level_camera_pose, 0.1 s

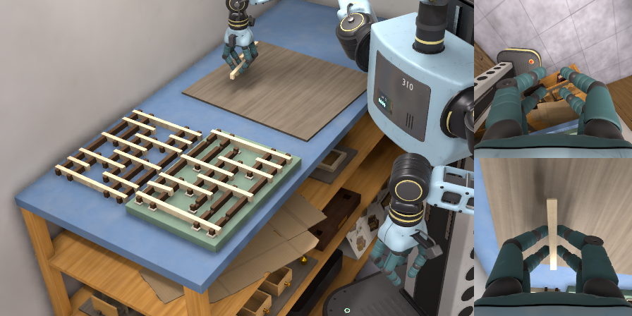R -47 1033 1846, -1 100 1, 88 1 -47, 6, tips 18 -12 130, 19 11 131, -19 11 131, -19 -11 130. L 251 966 915, -1 100 0, -88 -1 -47, 20, tips 19 18 131, 19 -18 131, -19 -18 131, -19 18 131. Base. Camera 1911, -3 60 80, 100 6 0
R488758712499600501588501453006t500500500i500500500m500500500r500500500 L563742479499600500412499453020t500500500i500500500m500500500r500500500 B500500500

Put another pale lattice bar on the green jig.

R486758692499600499595501469000t500511495i500482491m500482491r500518491 Lt500499500m500501500
